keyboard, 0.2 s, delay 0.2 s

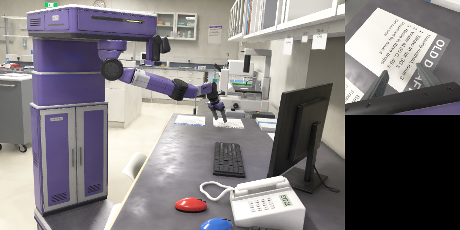R 357 484 2152, 39 87 31, 62 0 -78, 72. Camera 1376, 1 21 98, 100 -5 0

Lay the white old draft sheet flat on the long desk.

> d1
